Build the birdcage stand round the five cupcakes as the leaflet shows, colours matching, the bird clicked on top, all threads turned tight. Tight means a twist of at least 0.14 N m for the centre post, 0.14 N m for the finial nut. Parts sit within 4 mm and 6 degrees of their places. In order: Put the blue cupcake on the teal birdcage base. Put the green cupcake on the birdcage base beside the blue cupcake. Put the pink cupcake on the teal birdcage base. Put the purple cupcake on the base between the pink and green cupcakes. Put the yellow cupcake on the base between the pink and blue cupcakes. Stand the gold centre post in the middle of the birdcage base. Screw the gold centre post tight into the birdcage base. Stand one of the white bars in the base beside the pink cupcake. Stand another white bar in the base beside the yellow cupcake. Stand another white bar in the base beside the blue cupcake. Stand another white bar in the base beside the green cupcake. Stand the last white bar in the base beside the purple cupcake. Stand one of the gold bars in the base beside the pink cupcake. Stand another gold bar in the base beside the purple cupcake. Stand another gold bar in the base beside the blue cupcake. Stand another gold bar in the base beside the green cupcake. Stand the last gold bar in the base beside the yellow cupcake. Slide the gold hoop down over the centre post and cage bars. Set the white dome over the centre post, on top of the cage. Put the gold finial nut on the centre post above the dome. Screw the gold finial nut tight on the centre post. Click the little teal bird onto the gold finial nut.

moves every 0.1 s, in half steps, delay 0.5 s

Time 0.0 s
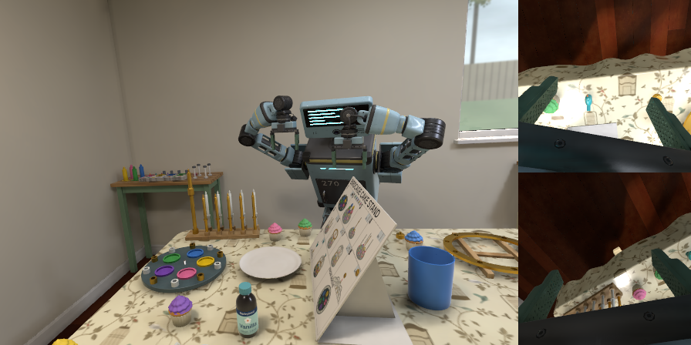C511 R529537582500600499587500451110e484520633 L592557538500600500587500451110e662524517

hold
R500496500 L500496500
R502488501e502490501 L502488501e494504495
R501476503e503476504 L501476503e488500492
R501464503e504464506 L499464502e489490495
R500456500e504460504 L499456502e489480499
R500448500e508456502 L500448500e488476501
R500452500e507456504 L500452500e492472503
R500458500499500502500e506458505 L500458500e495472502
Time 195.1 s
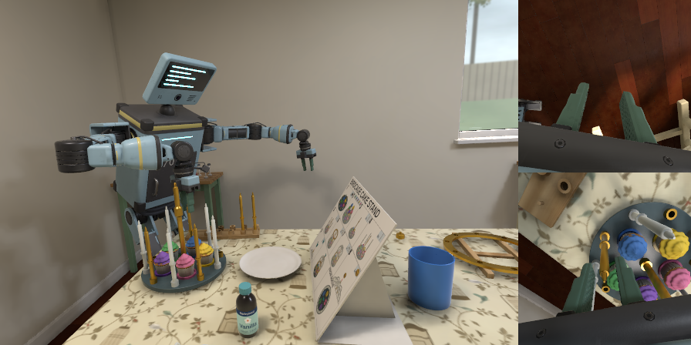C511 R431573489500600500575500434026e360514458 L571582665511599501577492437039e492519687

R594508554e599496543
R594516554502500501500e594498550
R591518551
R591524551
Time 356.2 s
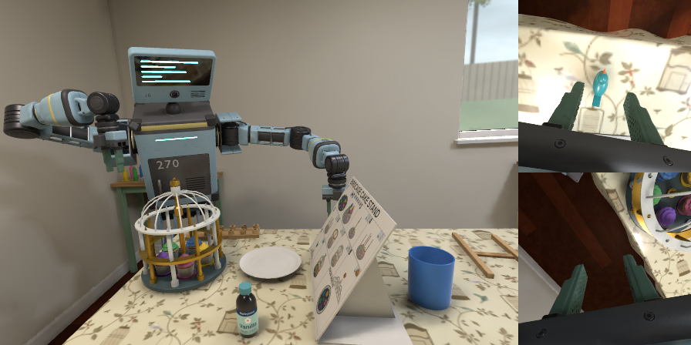C511 R378534476500600500588500452046e302489488 L569600507500600501597500474050e547525578

L496550496e496512487
L498544499e496510485
L498532499
L500518500
hold
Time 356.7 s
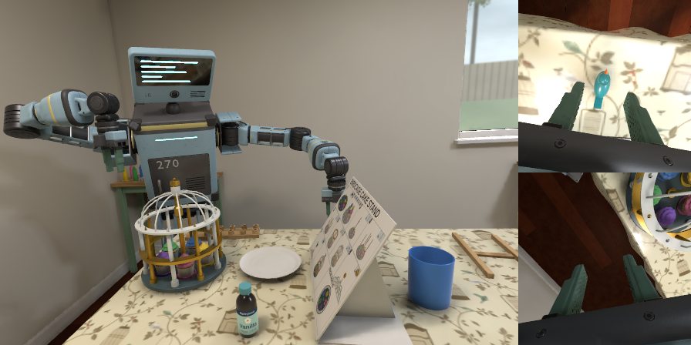C511 R378534476500600500588500452046e302489488 L568605506500600500596500473050e546527575

hold
hold
L500498500500500500460
L500500500500500500460
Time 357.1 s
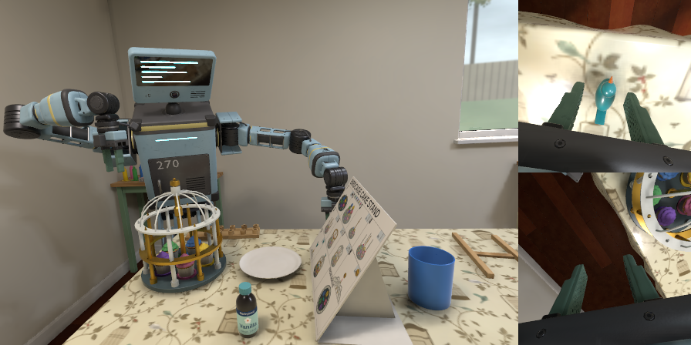C511 R378534476501600500588500452046e302490488 L567613505500600500596500473050e545529573

L500500500500500500460
L500500500500500500468
hold
hold
hold
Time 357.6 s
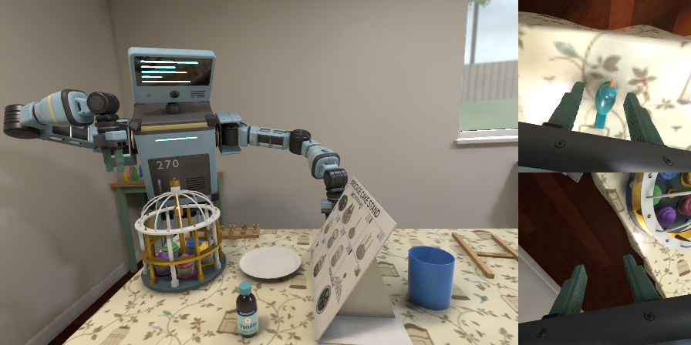C511 R378534476500600500588500452046e302490488 L567614506500600500596500473039e545529573

hold
L498476499
L493452496500502500500
L473436491500514500500
L450432484500530500500
L429434476500542500500
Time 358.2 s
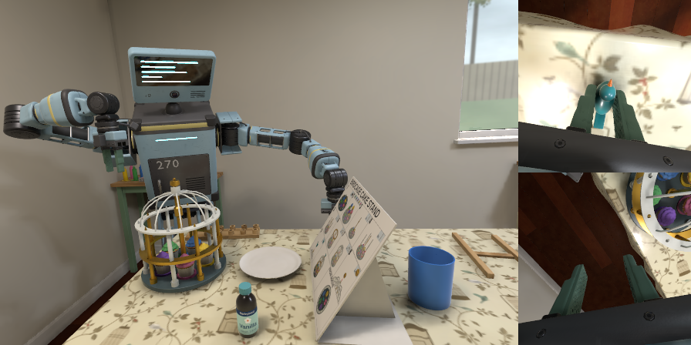C511 R378534476500600500588500452046e302490488 L567614506500600500596500473022e545529573

L416442471501550503500
L410448470502554501500
L408448469502556501500e497486479
L408448469500554500500e497482471
